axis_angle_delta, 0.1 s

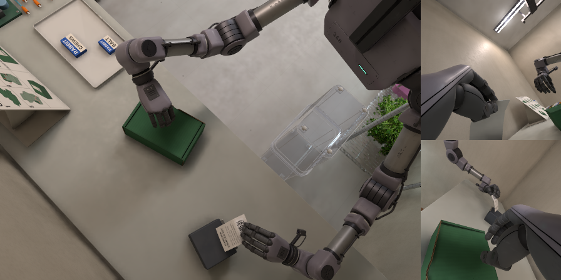R 617 -166 1012, 0 31 -95, -1 95 31, 21, tips 15 29 124, 22 64 125, 5 65 126, -12 65 122, -32 66 109. L 585 262 1005, 45 -83 -31, -27 20 -94, 0, tips 15 -44 123, 21 -56 125, 5 -55 124, -11 -52 121, -29 -53 109. Base. Camera 802 158 1961, -27 -18 -95, -83 54 13

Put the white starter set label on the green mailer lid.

right position: 0.0 0.0 0.0; thumb: 0.0 0.0 0.0; index: 0.0 0.0 0.1; middle: 0.0 0.0 0.0; ring: 0.0 0.0 0.0; little: 0.0 0.0 0.0
left position: -1.1 -1.5 2.7; rotation: -0.97 0.06 0.24 8.3; thumb: 0.1 -0.6 -0.2; index: -0.1 0.6 -0.2; middle: 0.0 0.1 -0.1; ring: 0.0 0.2 -0.1; little: 0.0 0.0 0.0
base: 0.0 0.0 0.0
